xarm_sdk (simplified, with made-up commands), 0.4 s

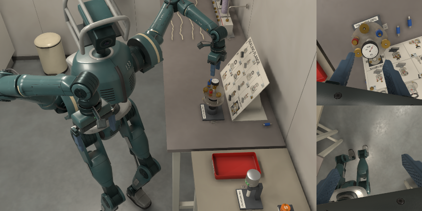R 388 -278 543, 0 0 -100, 0 -100 0, 110. L 240 502 296, 0 1 -100, -27 96 0, 51. Base. Camera 1047 -600 1337, -54 48 -69, 68 73 -3
right.set_servo_cartesian([387.9, -278.2, 543.3, -180.0, 0.0, 0.0])
right.set_gripper_position(850)
left.set_servo_cartesian([239.8, 502.3, 296.2, 179.7, 0.3, -164.6])
left.set_gripper_position(392)
base.move(0.0, 0.0, 0.0)

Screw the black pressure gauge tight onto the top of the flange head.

finish()
